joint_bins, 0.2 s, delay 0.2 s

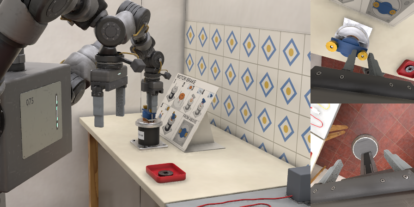R joints 141 10 -93 118 -67 47 -150, 342 -43 336, 0 0 -100, -6 -100 0, 110. L joints 151 46 99 83 33 44 -15, 193 797 168, 0 0 -100, 70 -72 0, 31. Torso joints 707. Camera 785 -1153 621, -28 94 -21, 96 29 1

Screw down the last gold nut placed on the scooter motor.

128 128 128 128 128 128 128 255 136 129 136 129 107 130 204 71 129
